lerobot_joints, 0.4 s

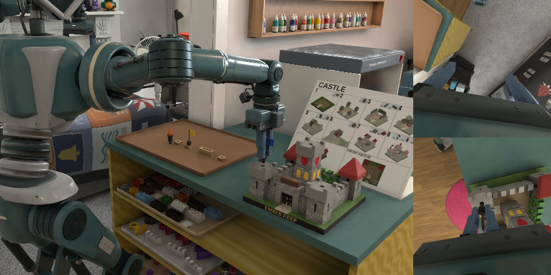R joints 66 131 -77 110 -79 80 -90, 143 -608 942, -2 -4 -100, 93 -36 0, 15. L joints 127 42 -110 87 -63 98 -137, 478 233 1102, 0 0 -100, 0 100 0, 110. Torso joints 343. Base. Camera -820 -830 1322, 88 35 -33, 38 -93 2
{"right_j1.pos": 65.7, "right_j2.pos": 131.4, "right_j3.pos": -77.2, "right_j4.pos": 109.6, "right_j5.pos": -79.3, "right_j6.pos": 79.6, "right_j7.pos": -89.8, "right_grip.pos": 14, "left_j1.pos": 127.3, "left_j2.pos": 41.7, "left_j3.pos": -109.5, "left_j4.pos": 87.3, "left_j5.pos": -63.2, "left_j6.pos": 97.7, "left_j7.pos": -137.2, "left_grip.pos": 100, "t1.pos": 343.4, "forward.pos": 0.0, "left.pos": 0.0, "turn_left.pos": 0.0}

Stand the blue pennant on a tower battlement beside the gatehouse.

{"right_j1.pos": 66.0, "right_j2.pos": 131.6, "right_j3.pos": -78.4, "right_j4.pos": 110.1, "right_j5.pos": -79.9, "right_j6.pos": 78.1, "right_j7.pos": -90.3, "right_grip.pos": 9, "left_j1.pos": 127.3, "left_j2.pos": 41.6, "left_j3.pos": -109.5, "left_j4.pos": 87.3, "left_j5.pos": -63.2, "left_j6.pos": 97.7, "left_j7.pos": -137.2, "left_grip.pos": 100, "t1.pos": 343.4, "forward.pos": -0.2, "left.pos": -0.1, "turn_left.pos": 0.0}
